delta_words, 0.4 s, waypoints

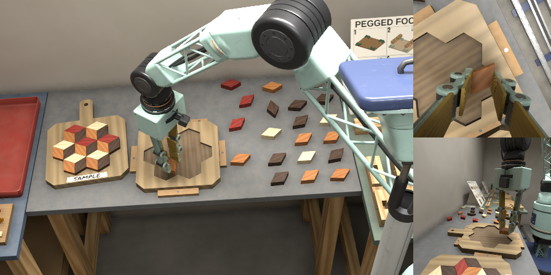R -196 1403 1125, 2 100 0, -58 1 -81, 33. Base. Camera 2285, -5 76 65, 100 6 0

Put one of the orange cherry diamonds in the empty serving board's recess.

R left 32 down 7 away 5 ccw 7 tipleft 1 close 8 B500500500
